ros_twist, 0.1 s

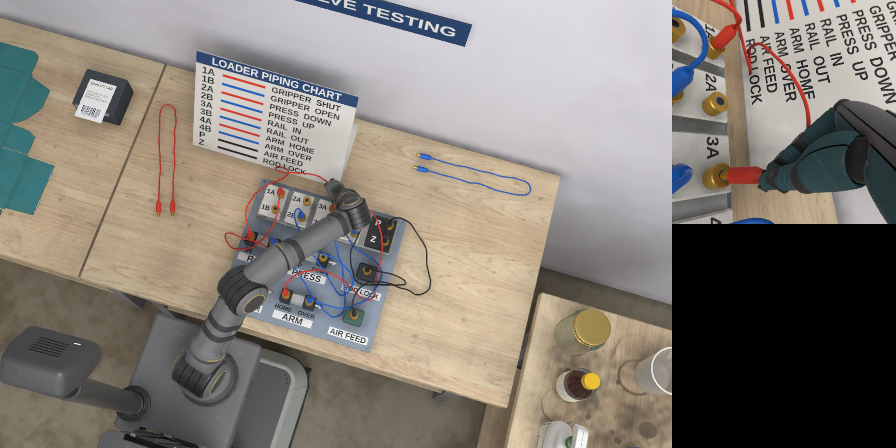R 575 -176 101, 10 -10 -99, 70 72 0, 0, tips 14 34 106, 13 46 106, 5 37 57. Base. Camera -35 -333 1957, 28 7 -96, 30 -95 2

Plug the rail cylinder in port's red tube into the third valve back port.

twist: {linear: {x: -0.013, y: 0.003, z: 0.003}, angular: {x: 0.01, y: 0.09, z: 0.00}}
gripper: {position: 0.000}
thumb: {thumb_x: 0.000, thumb_y: 0.000, thumb_z: 0.000}
index: {index_x: 0.000, index_y: 0.000, index_z: 0.000}
middle: {middle_x: 0.000, middle_y: 0.000, middle_z: 0.000}
cmd_vel: {linear: {x: 0.000, y: 0.000}, angular: {z: 0.00}}
